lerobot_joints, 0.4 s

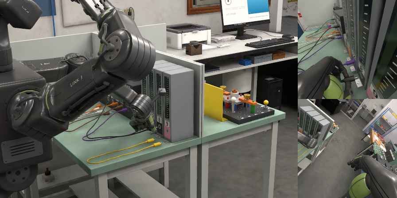R joints 142 50 -78 120 111 -105 75, 302 -167 440, 0 0 -100, 100 0 0, 96, tips 15 -12 123, 21 106 124, 4 106 125, -13 107 122, -28 104 102. L joints 87 16 -113 76 -126 93 -11, 608 177 35, 49 3 -87, 3 -100 -2, 2, tips 18 -34 107, 19 -57 108, 7 -45 63, -10 -43 56, -22 -42 51. Torso joints 380. Base. Camera -252 -1227 710, 49 81 -31, 85 -53 -3
{"right_j1.pos": 142.1, "right_j2.pos": 49.5, "right_j3.pos": -77.5, "right_j4.pos": 120.5, "right_j5.pos": 111.2, "right_j6.pos": -105.2, "right_j7.pos": 74.8, "right_grip.pos": 100, "right_thumb_x.pos": 15.0, "right_thumb_y.pos": -12.0, "right_thumb_z.pos": 123.1, "right_index_x.pos": 21.1, "right_index_y.pos": 105.6, "right_index_z.pos": 124.2, "right_middle_x.pos": 4.0, "right_middle_y.pos": 106.3, "right_middle_z.pos": 125.3, "right_ring_x.pos": -12.5, "right_ring_y.pos": 106.7, "right_ring_z.pos": 121.6, "right_little_x.pos": -28.1, "right_little_y.pos": 104.4, "right_little_z.pos": 102.2, "left_j1.pos": 87.2, "left_j2.pos": 16.0, "left_j3.pos": -113.3, "left_j4.pos": 76.0, "left_j5.pos": -126.4, "left_j6.pos": 92.6, "left_j7.pos": -11.0, "left_grip.pos": 2, "left_thumb_x.pos": 17.9, "left_thumb_y.pos": -33.8, "left_thumb_z.pos": 106.5, "left_index_x.pos": 19.0, "left_index_y.pos": -57.4, "left_index_z.pos": 107.8, "left_middle_x.pos": 6.6, "left_middle_y.pos": -44.7, "left_middle_z.pos": 63.0, "left_ring_x.pos": -10.3, "left_ring_y.pos": -42.7, "left_ring_z.pos": 55.7, "left_little_x.pos": -21.7, "left_little_y.pos": -41.6, "left_little_z.pos": 51.1, "t1.pos": 379.6, "forward.pos": 0.0, "left.pos": 0.0, "turn_left.pos": 0.0}

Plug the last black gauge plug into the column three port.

{"right_j1.pos": 142.1, "right_j2.pos": 49.5, "right_j3.pos": -77.5, "right_j4.pos": 120.5, "right_j5.pos": 111.2, "right_j6.pos": -105.2, "right_j7.pos": 74.9, "right_grip.pos": 100, "right_thumb_x.pos": 14.9, "right_thumb_y.pos": -12.0, "right_thumb_z.pos": 123.1, "right_index_x.pos": 21.1, "right_index_y.pos": 105.6, "right_index_z.pos": 124.3, "right_middle_x.pos": 3.9, "right_middle_y.pos": 106.3, "right_middle_z.pos": 125.3, "right_ring_x.pos": -12.6, "right_ring_y.pos": 106.7, "right_ring_z.pos": 121.6, "right_little_x.pos": -28.2, "right_little_y.pos": 104.3, "right_little_z.pos": 102.2, "left_j1.pos": 85.9, "left_j2.pos": 12.9, "left_j3.pos": -112.4, "left_j4.pos": 69.1, "left_j5.pos": -125.1, "left_j6.pos": 93.3, "left_j7.pos": -10.2, "left_grip.pos": 0, "left_thumb_x.pos": 18.3, "left_thumb_y.pos": -40.2, "left_thumb_z.pos": 103.3, "left_index_x.pos": 19.7, "left_index_y.pos": -50.7, "left_index_z.pos": 104.5, "left_middle_x.pos": 6.6, "left_middle_y.pos": -44.7, "left_middle_z.pos": 63.0, "left_ring_x.pos": -10.1, "left_ring_y.pos": -42.4, "left_ring_z.pos": 55.7, "left_little_x.pos": -21.1, "left_little_y.pos": -41.5, "left_little_z.pos": 51.0, "t1.pos": 379.6, "forward.pos": 0.0, "left.pos": 0.0, "turn_left.pos": 0.0}
